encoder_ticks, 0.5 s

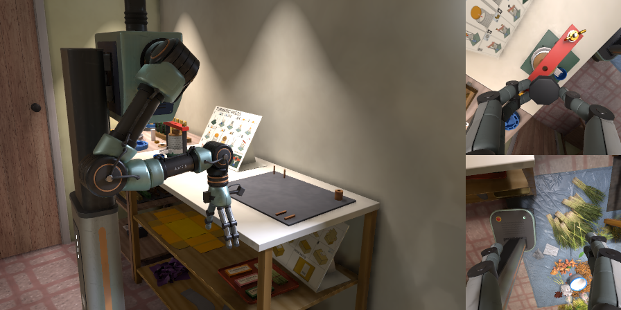R joints -45 6 140 1 -96 94, 185 -261 897, 0 -6 -100, 1 -100 6, 126, tips 0 -75 146, 12 74 147, -12 74 147. L joints 23 71 67 64 -104 19, 416 684 1127, 0 0 -100, -75 -66 0, 41, tips 0 31 145, 12 -27 146, -12 -26 147. Torso joints 829. Base. Camera -310 -1192 1426, 48 83 -27, 87 -50 1
1540,2115,3645,2056,960,3113,126,0,-75,146,12,74,147,-12,74,147,2314,2859,2816,2775,860,2267,41,0,31,145,12,-27,146,-12,-26,147,829,0,0,2048

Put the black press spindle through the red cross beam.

1540,2115,3645,2056,961,3113,126,0,-75,146,12,74,147,-12,74,147,2322,2839,2830,2759,852,2244,26,0,16,141,12,-13,142,-12,-12,143,829,0,0,2048
